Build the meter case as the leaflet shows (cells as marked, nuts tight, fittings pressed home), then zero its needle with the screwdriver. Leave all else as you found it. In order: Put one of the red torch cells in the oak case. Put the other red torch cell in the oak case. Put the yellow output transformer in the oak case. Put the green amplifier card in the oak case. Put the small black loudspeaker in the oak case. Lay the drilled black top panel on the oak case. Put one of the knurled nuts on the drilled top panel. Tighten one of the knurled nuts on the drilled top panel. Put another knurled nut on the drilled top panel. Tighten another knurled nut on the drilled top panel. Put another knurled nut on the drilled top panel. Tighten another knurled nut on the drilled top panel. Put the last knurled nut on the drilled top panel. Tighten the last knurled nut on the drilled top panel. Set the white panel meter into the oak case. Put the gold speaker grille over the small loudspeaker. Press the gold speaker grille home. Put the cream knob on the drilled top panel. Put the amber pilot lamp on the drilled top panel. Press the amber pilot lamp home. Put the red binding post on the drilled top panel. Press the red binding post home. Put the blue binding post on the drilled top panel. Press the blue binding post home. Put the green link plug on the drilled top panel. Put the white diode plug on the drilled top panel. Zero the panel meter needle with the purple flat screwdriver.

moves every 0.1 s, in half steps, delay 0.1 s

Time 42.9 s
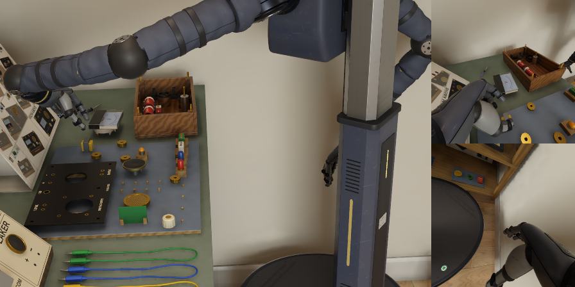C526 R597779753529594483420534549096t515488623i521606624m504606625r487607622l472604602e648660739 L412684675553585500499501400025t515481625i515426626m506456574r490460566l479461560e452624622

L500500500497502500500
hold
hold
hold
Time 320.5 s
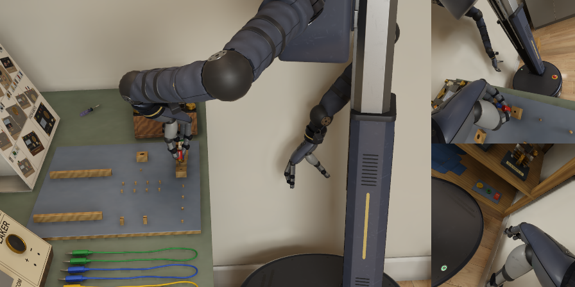C526 R570779758533594496407533513096t515488623i521606624m504606625r487607622l472604602e623661765 L474686639500600500432500426001t515464624i516441625m507456569r490460561l479461555e503615567

L473466590500494500500e442518541
L471480599501492498500m500500497r500499497l500499498
L468484602501492498500
L470486601500492500500m500500497l500499498
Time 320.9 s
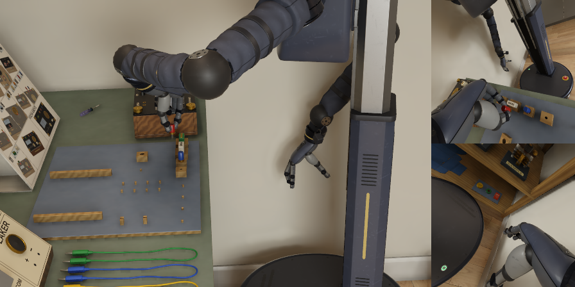C526 R570779758533594496407534513096t515488623i521606624m504606625r487607622l472604602e623661765 L469679656500600500435500424001t515464624i516441625m507456567r491460558l479461553e493618575

L470486601500492503500
L471484602502492501500m500499498r499499499l500499499e441508573
L471484602500492500500
L470484601500492500500
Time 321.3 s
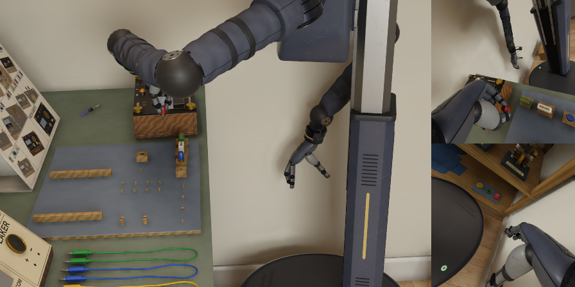C526 R570779758533594496407533513096t515488623i521606624m504606625r487607622l472604602e623661765 L463676677500600500440500420001t515464624i516441625m507456564r490459557l479459551e479622590

L471486602502492501500r500498499
L470486601502492501500
L470486601502492501500
L470486601502494501500e469492592
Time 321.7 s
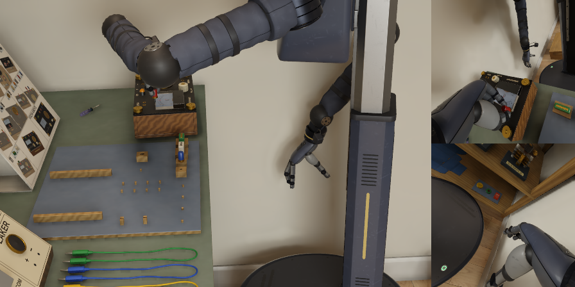C526 R570779758533594496407534513096t515488623i521606624m504606625r487607622l472604602e623661765 L456673699501600500445500417001t515464624i516441625m507455563r490457556l478459551e469623609

L471486602500494503500e473486596
L472486600500492503500e481488596
L470486601502492501500e489490595
L471500592502492501500
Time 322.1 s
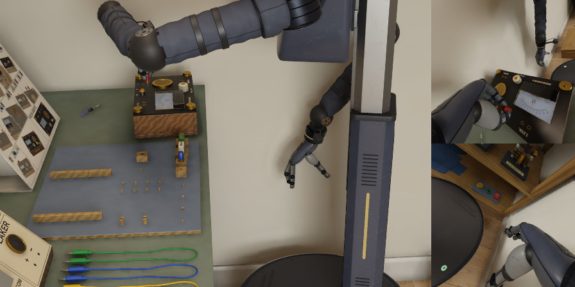C526 R570779758533594496407534513096t515488623i521606624m504606625r487607622l472604602e623661765 L449669724500600500450500414001t515464624i516441625m507455563r490457556l478459551e463621635

L477522576500494500500
L485538552500496500500
L492544524
L496534505
